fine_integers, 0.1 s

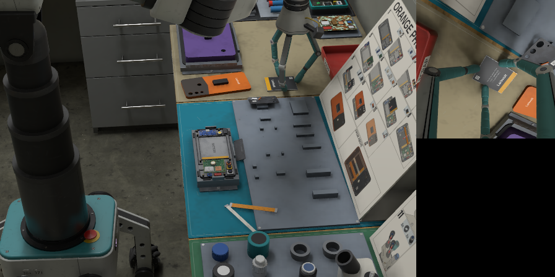R 606 96 8, -1 0 -100, -100 -5 1, 47, tips 0 -19 198, 32 17 199, -30 16 199. Base. Camera 343 -1325 958, 3 78 -62, 100 -5 0
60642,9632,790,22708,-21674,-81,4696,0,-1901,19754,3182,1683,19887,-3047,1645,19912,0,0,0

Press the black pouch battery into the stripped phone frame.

60728,9626,609,22711,-21684,-59,2992,0,-1412,19633,1788,1047,19683,-1742,935,19610,-4,5,1
